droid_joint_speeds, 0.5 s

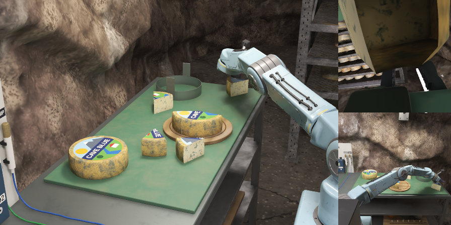R joints 45 75 -24 35 -51 35 -110, 508 -735 94, 0 -90 -44, 100 -1 1, 34. Torso joints 516. Camera 100 1099 733, 33 -85 -40, -93 -36 -1

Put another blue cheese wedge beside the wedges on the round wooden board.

[-0.02, 0.04, -0.06, 0.04, -0.02, -0.04, 0.11, 0.53, 0.000]
